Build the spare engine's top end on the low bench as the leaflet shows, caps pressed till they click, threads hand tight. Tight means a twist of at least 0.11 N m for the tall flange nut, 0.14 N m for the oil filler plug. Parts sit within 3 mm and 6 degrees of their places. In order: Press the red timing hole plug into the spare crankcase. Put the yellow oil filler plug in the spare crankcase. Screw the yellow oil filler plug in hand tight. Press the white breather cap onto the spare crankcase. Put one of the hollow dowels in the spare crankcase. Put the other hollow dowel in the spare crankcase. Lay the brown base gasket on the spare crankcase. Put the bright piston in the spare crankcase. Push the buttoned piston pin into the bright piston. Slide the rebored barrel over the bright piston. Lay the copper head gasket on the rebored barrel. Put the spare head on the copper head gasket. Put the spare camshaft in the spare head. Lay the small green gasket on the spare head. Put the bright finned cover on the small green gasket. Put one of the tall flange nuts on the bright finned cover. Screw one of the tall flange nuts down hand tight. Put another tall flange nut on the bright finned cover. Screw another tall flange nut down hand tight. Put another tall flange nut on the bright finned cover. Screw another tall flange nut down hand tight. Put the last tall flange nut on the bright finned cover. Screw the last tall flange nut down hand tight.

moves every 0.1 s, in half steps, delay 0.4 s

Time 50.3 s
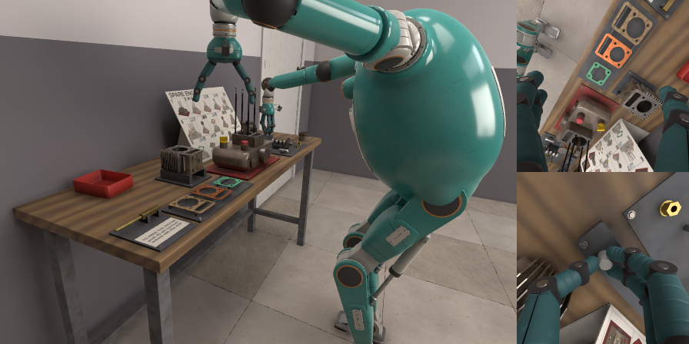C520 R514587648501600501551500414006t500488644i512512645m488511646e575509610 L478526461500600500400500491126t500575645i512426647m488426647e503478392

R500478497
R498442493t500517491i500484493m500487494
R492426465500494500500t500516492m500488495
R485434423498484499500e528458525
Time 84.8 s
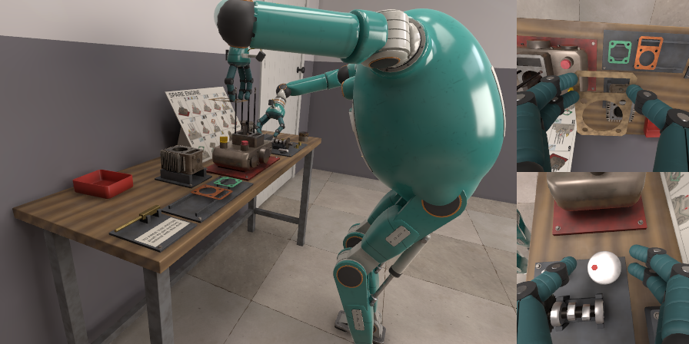C520 R514578594471575440410500544059t500461646i512538646m488537646e602513621 L486525501500600499457499410054t500536646i512464646m488464647e489480431

L539506598
L531514576
L517512542
hold
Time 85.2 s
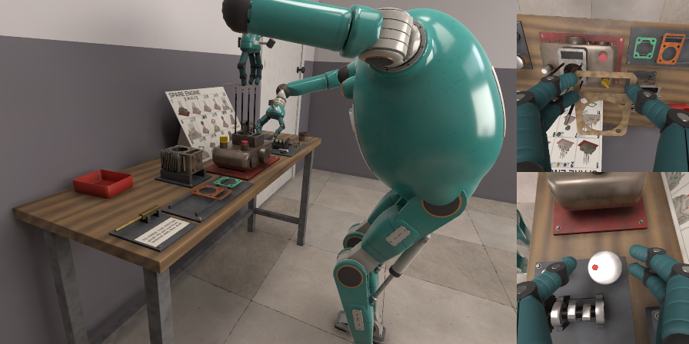C520 R514578594471575440410500544059t500461646i512538646m488537646e602513621 L494517525499600499457499409054t500536646i512464646m488464647e491475456

hold
hold
L502504501
L500508503501502498500
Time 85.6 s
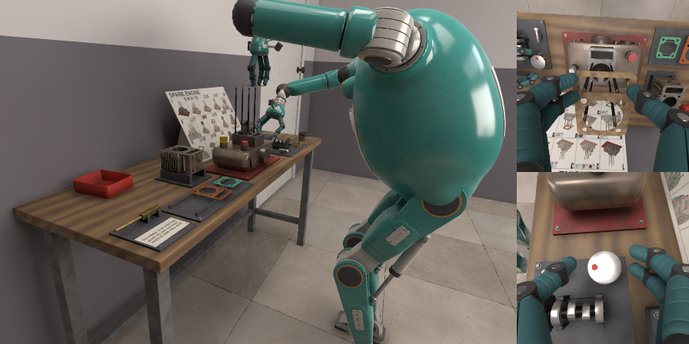C520 R514578594471575440410500544059t500461646i512538646m488537646e602513621 L500520539499600499458499409054t500536646i512464646m488464647e494476466

L500512503
L500514500
L501518498
L500524500
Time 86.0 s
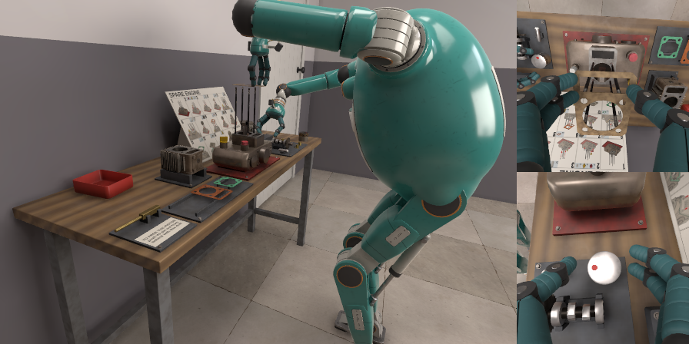C520 R514578594471575440410500544059t500461646i512538646m488537646e602513621 L500520539499600500457499410054t500536646i512464646m488464647e493477466

L500540500502498504500
L501560498502500507500
L501574498504500508500e495532491
L501580498505500507500e495534491
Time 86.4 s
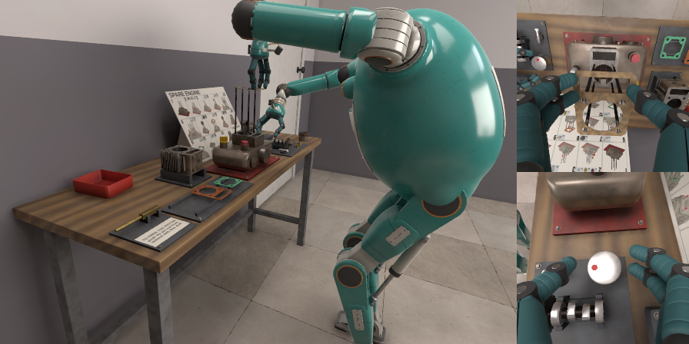C520 R514578594471575440410500544059t500461646i512538646m488537646e602513621 L500523539500600500457500410054t500536646i512464646m488464647e493479465

L501584498503500505500
L501586498502500504500
L502580501
L500572500502500501500
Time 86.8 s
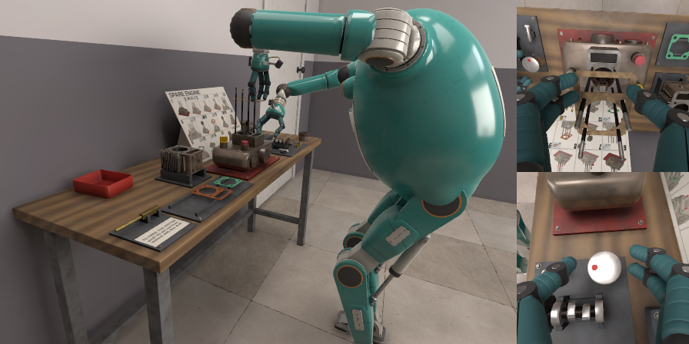C520 R514578594471575440410500544059t500461646i512538646m488537646e602513621 L500537539495600502457500410054t500536646i512464646m488464647e492486463

L500554500
L500536500
L500526500498500499500
L500522500
